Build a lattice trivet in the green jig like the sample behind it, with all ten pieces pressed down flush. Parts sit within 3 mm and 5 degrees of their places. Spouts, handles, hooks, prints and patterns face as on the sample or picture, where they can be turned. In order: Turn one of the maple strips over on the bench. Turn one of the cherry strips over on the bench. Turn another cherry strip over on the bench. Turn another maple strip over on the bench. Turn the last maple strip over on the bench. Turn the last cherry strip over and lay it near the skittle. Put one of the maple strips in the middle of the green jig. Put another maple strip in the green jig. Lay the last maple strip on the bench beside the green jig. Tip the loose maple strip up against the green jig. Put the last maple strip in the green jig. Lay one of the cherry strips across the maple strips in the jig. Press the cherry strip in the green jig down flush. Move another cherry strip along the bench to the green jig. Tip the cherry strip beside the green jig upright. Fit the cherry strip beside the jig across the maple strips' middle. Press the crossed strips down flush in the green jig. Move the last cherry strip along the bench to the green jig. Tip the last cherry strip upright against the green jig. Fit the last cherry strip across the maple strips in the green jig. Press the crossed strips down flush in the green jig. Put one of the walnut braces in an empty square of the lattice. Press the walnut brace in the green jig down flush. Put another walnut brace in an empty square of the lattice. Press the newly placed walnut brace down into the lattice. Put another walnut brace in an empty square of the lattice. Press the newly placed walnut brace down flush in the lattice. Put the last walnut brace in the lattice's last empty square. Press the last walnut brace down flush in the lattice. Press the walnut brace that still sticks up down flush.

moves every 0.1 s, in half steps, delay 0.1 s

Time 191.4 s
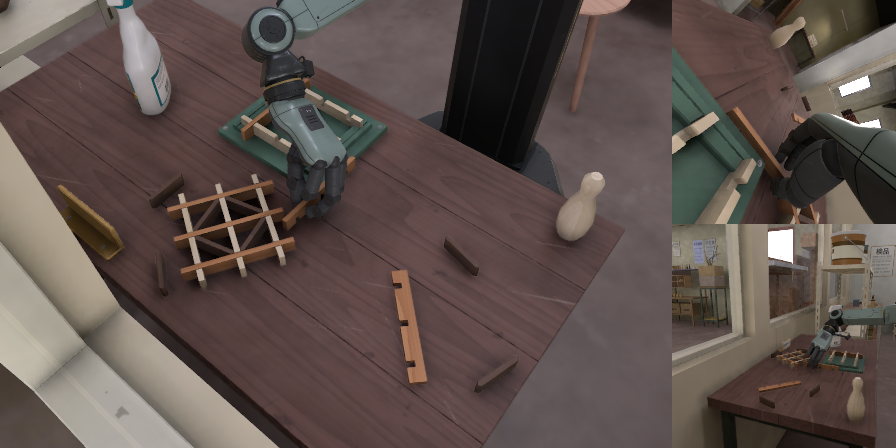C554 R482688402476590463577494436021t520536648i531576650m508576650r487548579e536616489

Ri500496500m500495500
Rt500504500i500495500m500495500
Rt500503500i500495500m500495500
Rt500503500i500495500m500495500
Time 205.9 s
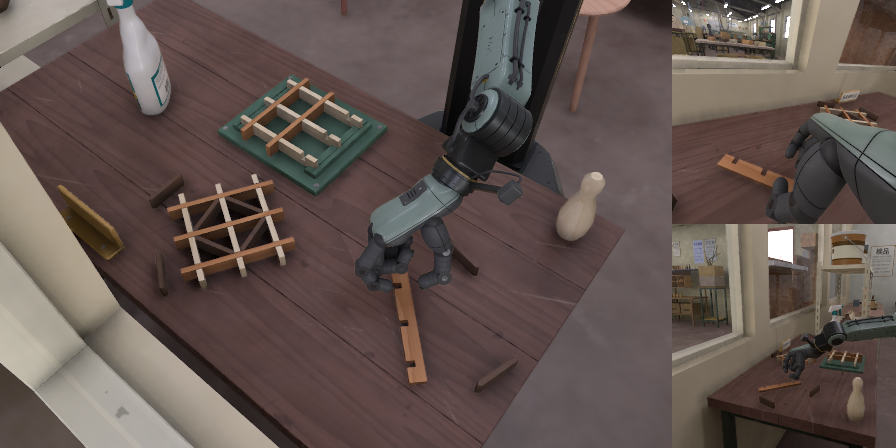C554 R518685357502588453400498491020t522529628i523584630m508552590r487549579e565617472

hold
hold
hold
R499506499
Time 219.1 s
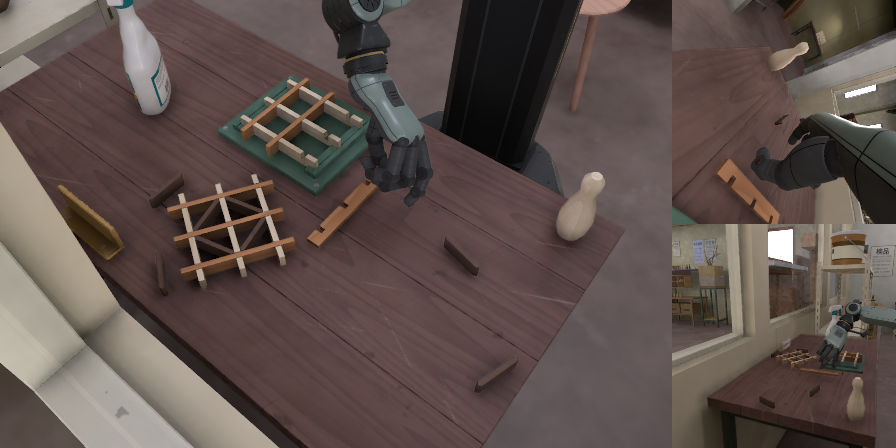C554 R509677402468587462577500436028t573565626i523638638m505586644r485558621e560626502

Rt489548467i509520485r495596483
Rt485525482i504505495m501514490r499535484
Rt494504499i498488512m500492507r500504496
Rt498483512i490454531m499444525r501474516
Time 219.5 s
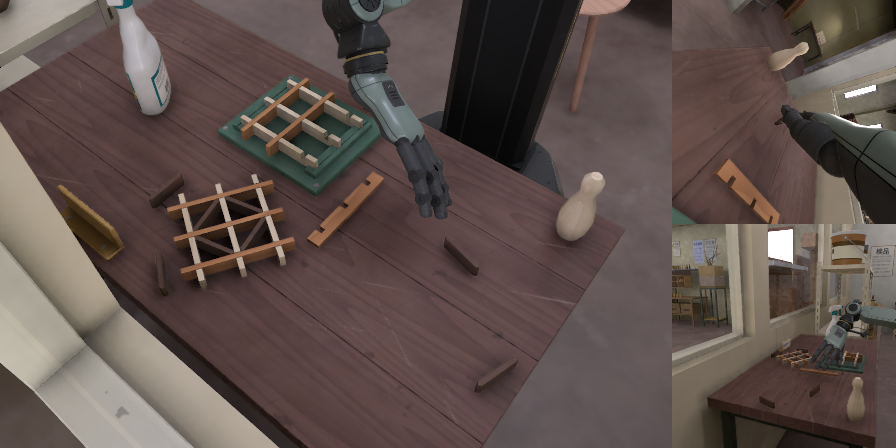C554 R509677402468587462577500436031t572623588i534669619m506677628r478666624e560626502

Rt489464517i488416533m500395501r505416511
Rt474450511i494405518m502393462r508389471
Rt463447497i499435502m503431445r507416445
Rt471465492r504466444
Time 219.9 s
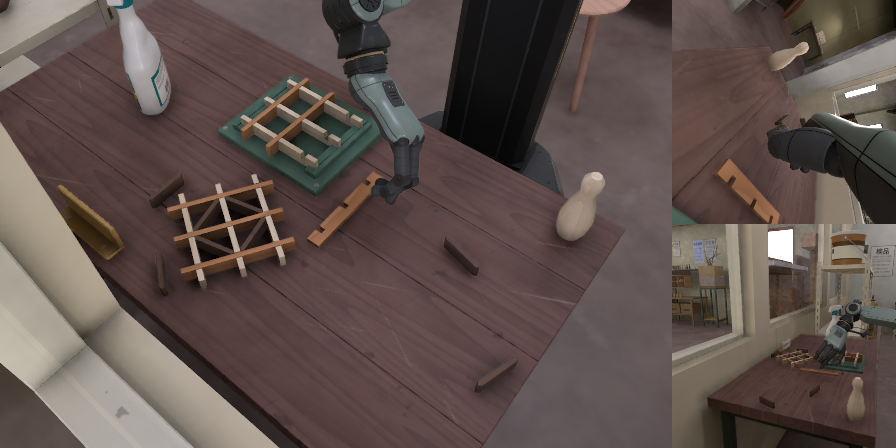C554 R509677402468587462577500436000t553583605i522578653m506563619r484562621e560626502

Rt482480493m501495487
Rt492493497i500497499m500499492r500499491
R500502500t496496499i501495499m500500494
R500510500i501495499
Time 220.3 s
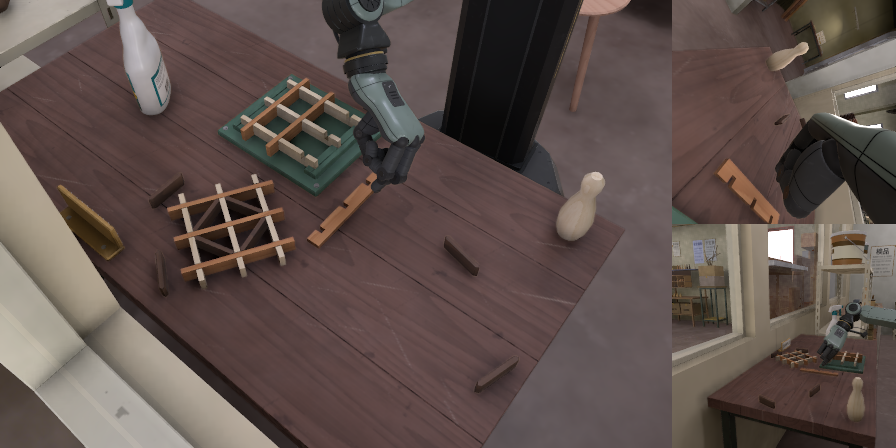C554 R509677402468587462577500436000t529555597i522562650m508552592r487548580e560626502

R500520500i501495499
R499532501i500499500
R499540501
R497542503
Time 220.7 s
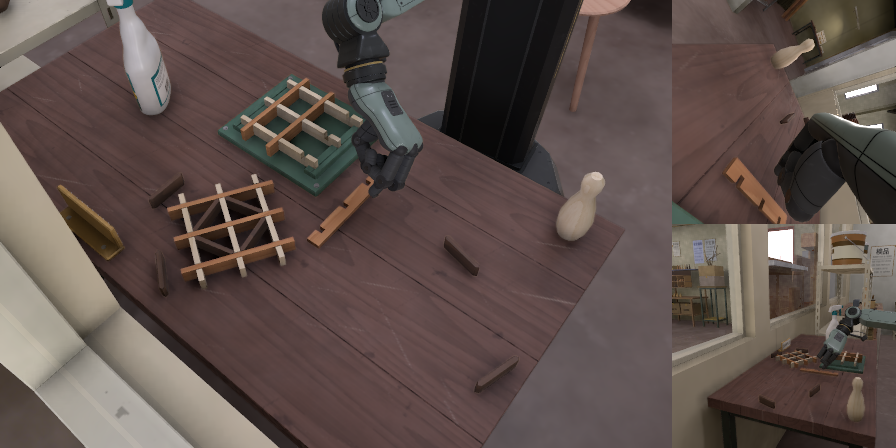C554 R508683402468587462577500436000t527553597i523558649m508552590r486548580e560626502

R497538503
R496526504
R494512506
R492504509
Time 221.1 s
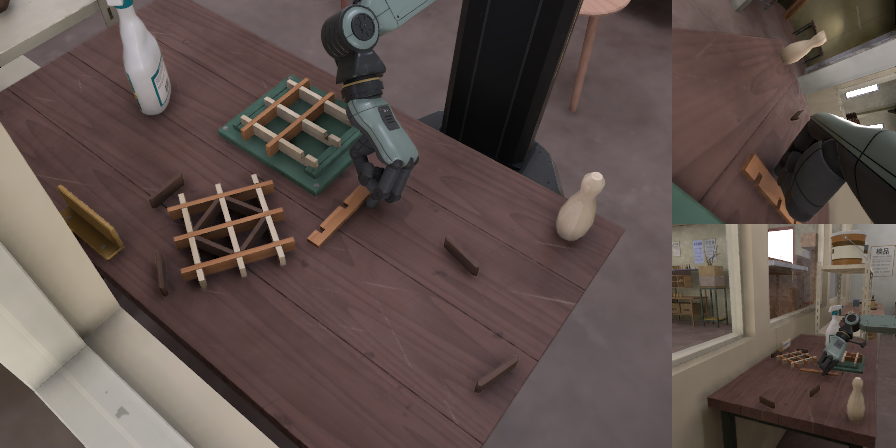C554 R508690403468587462577500436000t527553597i523558649m508552590r486548580e559626502

R487502510
R486502511
R486502511
R486502511
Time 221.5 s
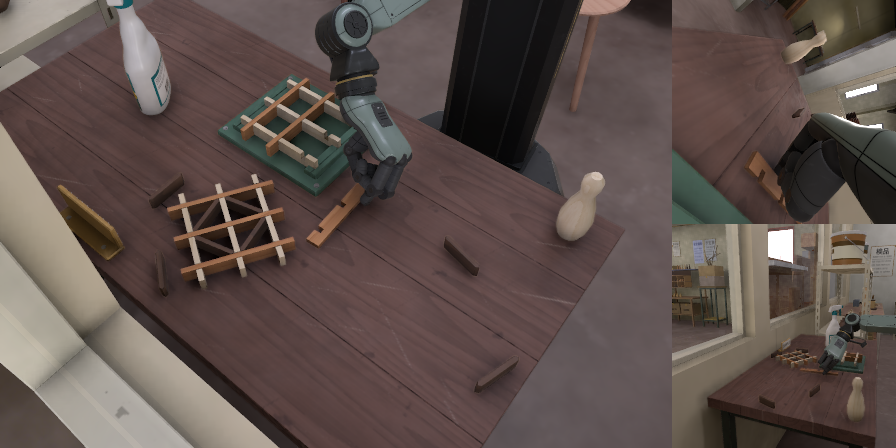C554 R505690405468587461577500436000t527553597i523558649m508552590r486548580e558626502

R486502511i500499500
R486502511
R487502513
R487502513
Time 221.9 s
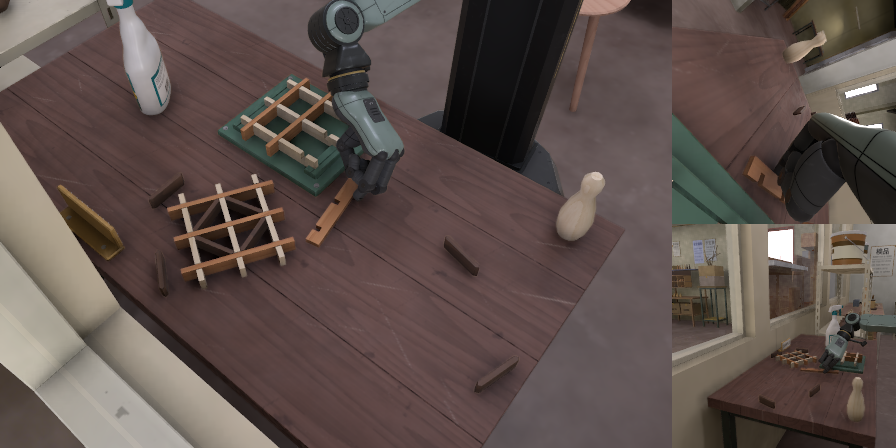C554 R502690408468587461577500436000t527553597i523558649m508552590r486548580e557626502

R486502511
R486502511
R487502510
R486502511i500498499
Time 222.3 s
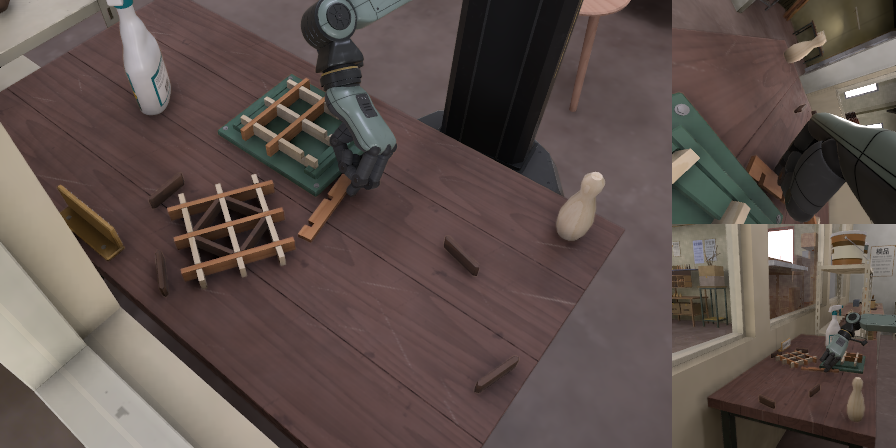C554 R499690410468587461577500436000t527553597i523558649m508552590r486548580e557625503

R486502511
Ri500497499
R496500501i500500501
R496498501i500499500
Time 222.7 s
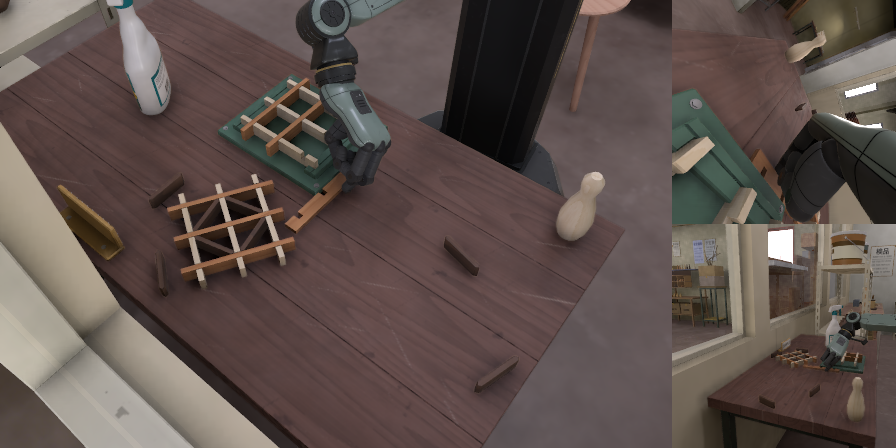C554 R497690412468587461577500436000t527553597i523559649m508552590r486548580e556625503

R497496500i501496499
R497494500i501495498
R496492501
R497492503i501495498
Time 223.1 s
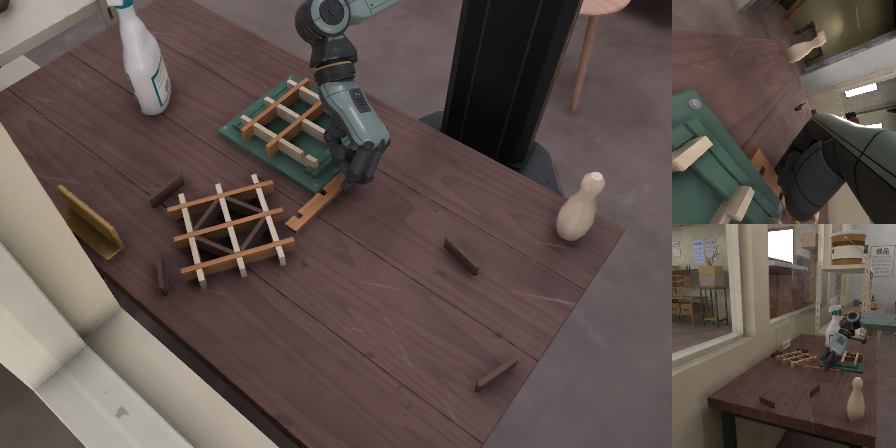C554 R497689412468587462577500436000t527553597i523558649m508552590r486548580e556625503

R497494503i501495499
R497494500i500498500
R497494500
R497494503i499503501
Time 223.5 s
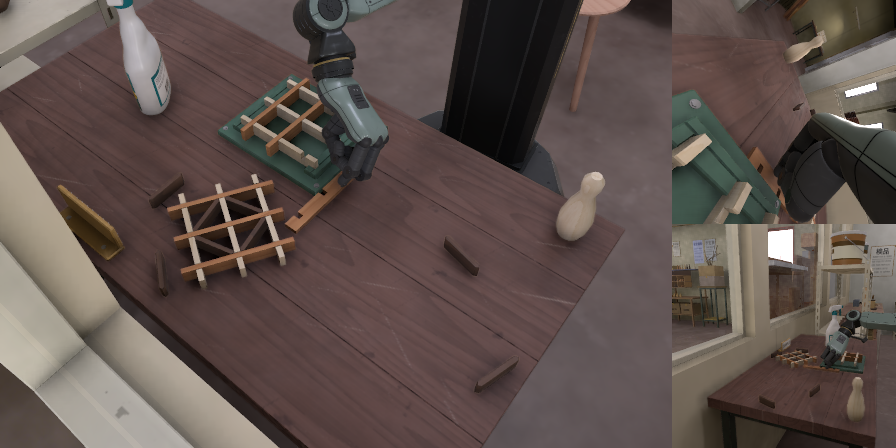C554 R496687413468587462577500436000t527553597i524555648m508552590r486548580e556625503

R496494504i499503501
R496494504
R497496503
R499498501
